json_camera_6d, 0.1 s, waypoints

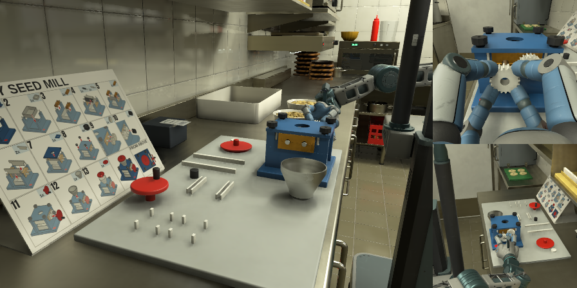R 289 -49 987, -40 29 -87, -65 58 49, 31, tips 0 -25 157, 25 0 157, 0 25 157, -25 0 157. Base. Camera 1199, 1 -95 -30
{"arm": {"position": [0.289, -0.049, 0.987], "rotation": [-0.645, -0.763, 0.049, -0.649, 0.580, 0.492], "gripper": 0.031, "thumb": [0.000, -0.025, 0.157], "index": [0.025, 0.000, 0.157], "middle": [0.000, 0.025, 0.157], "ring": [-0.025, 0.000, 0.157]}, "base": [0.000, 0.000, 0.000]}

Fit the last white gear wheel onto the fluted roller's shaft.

{"arm": {"position": [0.287, -0.049, 0.985], "rotation": [-0.641, -0.765, 0.055, -0.650, 0.580, 0.490], "gripper": 0.016, "thumb": [0.000, -0.010, 0.149], "index": [-0.002, 0.000, 0.143], "middle": [0.001, -0.002, 0.142], "ring": [0.002, 0.000, 0.143]}, "base": [0.000, 0.000, 0.000]}
